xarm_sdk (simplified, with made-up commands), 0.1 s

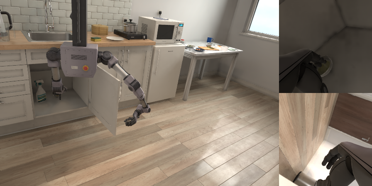R -172 -425 143, -20 94 -28, -97 -22 -5, 34, tips 15 22 124, 23 71 125, 5 72 126, -13 72 122, -33 72 109. L 513 300 41, 9 1 -100, -93 -36 -8, 96, tips 15 12 123, 26 -106 124, 5 -106 125, -16 -107 122, -40 -102 103. Base. Camera -1740 -186 1199, 89 -19 -42, -15 -98 11
right.set_servo_cartesian([-172.3, -424.5, 142.7, -170.1, 73.4, -67.6])
right.set_gripper_position(305)
right.move_thumb(15.0, 22.1, 124.2)
right.move_index(22.7, 71.4, 125.0)
right.move_middle(5.0, 71.6, 125.7)
right.move_ring(-13.0, 71.7, 121.7)
right.move_little(-33.3, 72.2, 109.1)
left.set_servo_cartesian([512.9, 299.6, 40.9, -175.2, -1.4, -68.7])
left.set_gripper_position(850)
left.move_thumb(15.0, 12.0, 123.1)
left.move_index(26.0, -105.8, 124.3)
left.move_middle(5.0, -106.2, 125.3)
left.move_ring(-16.1, -106.5, 121.6)
left.move_little(-39.7, -102.0, 103.2)
base.move(0.0, 0.0, 0.0)

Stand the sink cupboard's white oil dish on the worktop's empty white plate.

right.set_servo_cartesian([-172.0, -424.3, 142.6, -170.1, 73.4, -67.6])
right.set_gripper_position(303)
right.move_thumb(15.4, 21.8, 124.0)
right.move_index(22.7, 71.5, 124.9)
right.move_middle(5.0, 71.7, 125.6)
right.move_ring(-13.4, 71.7, 121.7)
right.move_little(-33.1, 72.3, 109.1)
left.set_servo_cartesian([535.5, 312.4, 54.9, -176.2, -0.4, -67.2])
left.move_index(25.9, -105.4, 124.4)
left.move_ring(-16.1, -106.3, 121.7)
